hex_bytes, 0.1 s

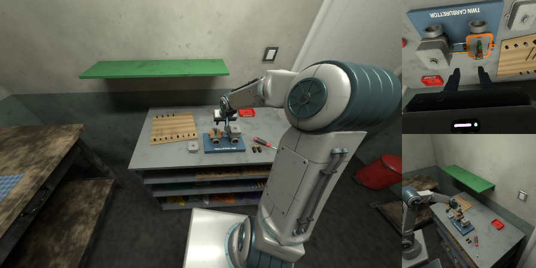R 116 494 564, -2 89 45, -100 0 -5, 39. Camera 671, 0 72 69, 100 0 0

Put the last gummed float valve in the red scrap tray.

82C84C8748077F7803A80
